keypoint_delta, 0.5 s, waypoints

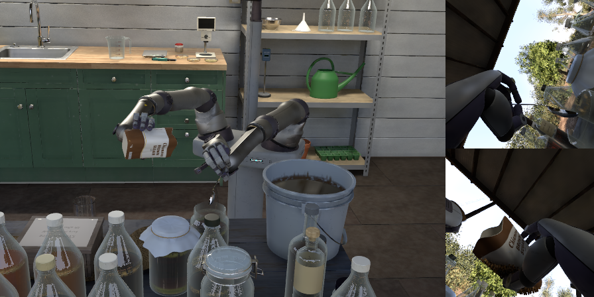R -219 538 1488, 6 11 -99, 15 -98 -10, 78, tips 18 1 137, 27 97 139, 5 93 138, -16 96 134. L 22 593 1359, 40 35 -85, 40 77 50, 0, tips 18 -41 112, 24 -58 113, 5 -36 101, -11 -28 77. Camera 856, 1 35 94, 100 -3 0

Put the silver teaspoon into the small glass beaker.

R500500500502483499498515502t499517500i500496500m500492499r500499500 L501501500499500500499500500t500500500i500502499m500498502r500500501
